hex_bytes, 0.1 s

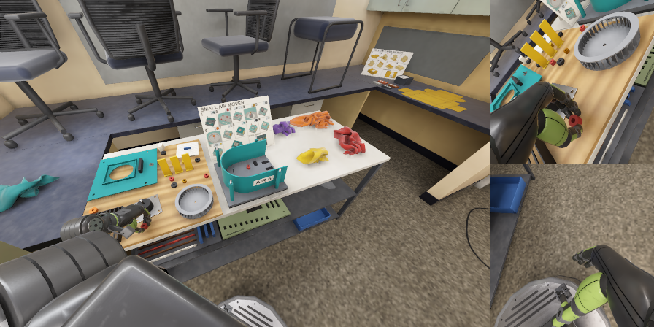R 288 926 -83, -56 69 45, 82 53 21, 96, tips 15 -12 123, 21 106 124, 4 106 125, -13 107 122, -28 104 102. L -389 620 297, 1 100 1, -16 1 -99, 14, tips 15 -30 124, 24 -57 125, 6 -60 124, -10 -40 61, -21 -40 55. Base. Head 25 44. Camera 1427, 0 70 72, 100 0 0

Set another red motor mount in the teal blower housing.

8008008008008008000008008008008008008008008008008008008008008008008A177077D7FF802869FFB8008008008008008008008008008008008007FA8037ED800800800800800
